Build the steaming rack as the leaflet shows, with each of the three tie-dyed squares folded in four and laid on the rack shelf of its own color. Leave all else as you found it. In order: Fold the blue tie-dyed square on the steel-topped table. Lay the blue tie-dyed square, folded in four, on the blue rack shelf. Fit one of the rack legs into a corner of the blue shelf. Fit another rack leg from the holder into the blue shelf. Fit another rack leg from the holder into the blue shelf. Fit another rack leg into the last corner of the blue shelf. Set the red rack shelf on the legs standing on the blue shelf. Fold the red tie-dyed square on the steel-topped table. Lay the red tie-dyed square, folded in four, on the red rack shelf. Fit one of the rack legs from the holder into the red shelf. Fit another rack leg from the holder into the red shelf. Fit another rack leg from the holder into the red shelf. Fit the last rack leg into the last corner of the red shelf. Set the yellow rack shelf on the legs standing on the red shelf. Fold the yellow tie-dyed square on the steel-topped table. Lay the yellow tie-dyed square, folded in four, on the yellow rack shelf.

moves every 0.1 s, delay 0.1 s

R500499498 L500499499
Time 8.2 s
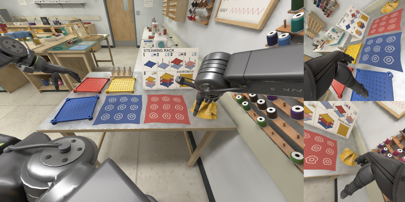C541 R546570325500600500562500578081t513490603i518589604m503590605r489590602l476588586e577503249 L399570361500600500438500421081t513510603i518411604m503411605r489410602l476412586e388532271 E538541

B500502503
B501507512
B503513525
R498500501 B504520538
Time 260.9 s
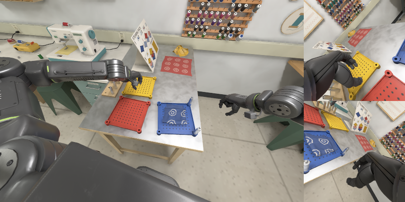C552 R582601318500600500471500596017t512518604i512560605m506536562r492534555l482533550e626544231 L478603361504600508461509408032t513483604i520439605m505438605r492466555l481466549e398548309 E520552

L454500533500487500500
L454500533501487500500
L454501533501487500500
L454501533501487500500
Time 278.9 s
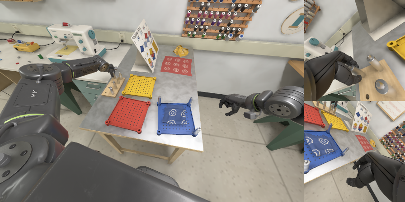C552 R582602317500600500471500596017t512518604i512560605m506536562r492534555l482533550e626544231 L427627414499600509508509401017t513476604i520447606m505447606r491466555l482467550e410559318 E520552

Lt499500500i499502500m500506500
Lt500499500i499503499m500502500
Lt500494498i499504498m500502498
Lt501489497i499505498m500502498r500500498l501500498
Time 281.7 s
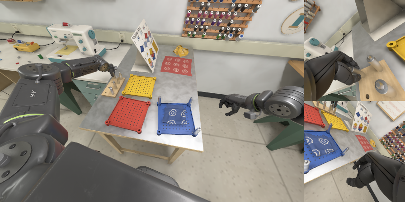C552 R582602317500600500471500596017t512518604i512560605m506536562r492534555l482533550e626544231 L427626413499600509508509401011t513475604i520451606m505452605r492464548l481465543e410558318 E520552

L501459497e492483497
L502453496e491478495
L504453492500502500500e489481493
L511460483499507500500e485486488
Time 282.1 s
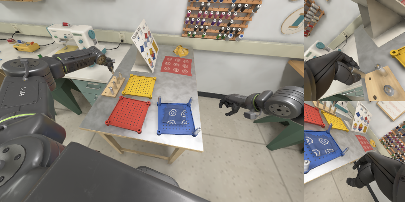C552 R582602317500600500471500596017t512518604i512560605m506536562r492534555l482533550e626544231 L428611412499600509508509401011t513475604i520451606m505452605r492464548l481465543e406551315 E520552

L519468473499511500500e481489484
L528476462499514500500
L535481455500515500500
L538487451500516500500
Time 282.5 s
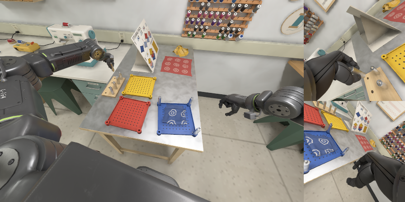C552 R582602317500600500471500596017t512518604i512560605m506536562r492534555l482533550e626544231 L434602404500600509496509400011t513475604i520451606m505452605r492464548l481465543e400549311 E520552

L538492451499516500500
L537496452499516499500
L536498453499517499500
L535499454499517499500
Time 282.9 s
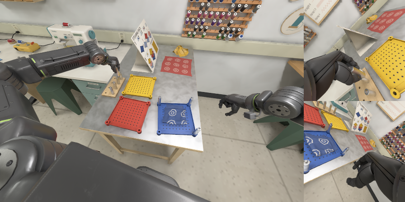C552 R582602318500600500471500596017t512518604i512560605m506536562r492534555l482533550e626544231 L447600388501600509478509403011t513475604i520451606m505452605r492464548l481465543e393548304 E520552

L535500454499517499500
L535500454499517500500
L535500453499517500500
L535500453499517500500
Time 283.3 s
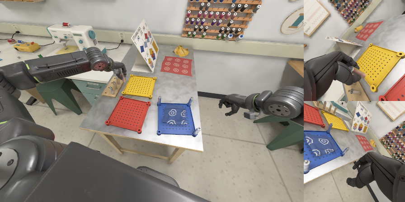C552 R582602318500600500471500596017t512518604i512560605m506536562r492534555l482533550e626544232 L459599373503600509459509409011t513475604i520451606m505452605r492464548l481465543e390549300 E520552

L535500453499517499500
L535500453499517499500
Re500500500 L534500453499517499500e502497502
L534500453499517500500
